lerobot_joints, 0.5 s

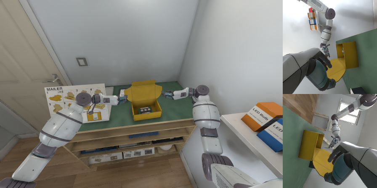R joints 35 23 17 89 95 -89 -137, 731 -332 1048, 83 48 -29, -46 88 14, 43, tips 21 26 153, 30 89 155, 6 90 154. L joints 44 33 -30 101 97 -52 -117, 728 40 1051, 74 -52 -42, 51 85 -15, 43, tips 21 -26 154, 30 -90 155, 6 -90 155. Torso joints 539. Base. Camera 147 -15 1529, 77 -14 -62, -18 -98 0
{"right_j1.pos": 34.7, "right_j2.pos": 22.7, "right_j3.pos": 16.7, "right_j4.pos": 88.8, "right_j5.pos": 95.5, "right_j6.pos": -88.8, "right_j7.pos": -136.8, "right_grip.pos": 36, "right_thumb_x.pos": 21.2, "right_thumb_y.pos": 26.4, "right_thumb_z.pos": 153.4, "right_index_x.pos": 29.9, "right_index_y.pos": 89.3, "right_index_z.pos": 154.7, "right_middle_x.pos": 5.5, "right_middle_y.pos": 90.1, "right_middle_z.pos": 154.3, "left_j1.pos": 44.3, "left_j2.pos": 33.3, "left_j3.pos": -29.6, "left_j4.pos": 101.1, "left_j5.pos": 96.9, "left_j6.pos": -51.9, "left_j7.pos": -116.7, "left_grip.pos": 36, "left_thumb_x.pos": 21.2, "left_thumb_y.pos": -26.2, "left_thumb_z.pos": 153.6, "left_index_x.pos": 30.0, "left_index_y.pos": -90.0, "left_index_z.pos": 155.0, "left_middle_x.pos": 5.7, "left_middle_y.pos": -89.6, "left_middle_z.pos": 154.8, "t1.pos": 539.0, "forward.pos": 0.0, "left.pos": 0.0, "turn_left.pos": 0.0}

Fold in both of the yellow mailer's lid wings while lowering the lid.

{"right_j1.pos": 45.9, "right_j2.pos": 22.8, "right_j3.pos": 9.9, "right_j4.pos": 70.9, "right_j5.pos": 98.1, "right_j6.pos": -96.5, "right_j7.pos": -143.5, "right_grip.pos": 36, "right_thumb_x.pos": 21.4, "right_thumb_y.pos": 26.4, "right_thumb_z.pos": 153.4, "right_index_x.pos": 29.9, "right_index_y.pos": 88.9, "right_index_z.pos": 155.3, "right_middle_x.pos": 5.5, "right_middle_y.pos": 90.2, "right_middle_z.pos": 154.2, "left_j1.pos": 50.3, "left_j2.pos": 26.3, "left_j3.pos": -30.4, "left_j4.pos": 86.6, "left_j5.pos": 102.9, "left_j6.pos": -59.7, "left_j7.pos": -127.2, "left_grip.pos": 36, "left_thumb_x.pos": 21.1, "left_thumb_y.pos": -25.6, "left_thumb_z.pos": 153.5, "left_index_x.pos": 30.0, "left_index_y.pos": -89.7, "left_index_z.pos": 155.0, "left_middle_x.pos": 5.7, "left_middle_y.pos": -89.6, "left_middle_z.pos": 154.8, "t1.pos": 539.0, "forward.pos": 0.1, "left.pos": 0.0, "turn_left.pos": 0.0}
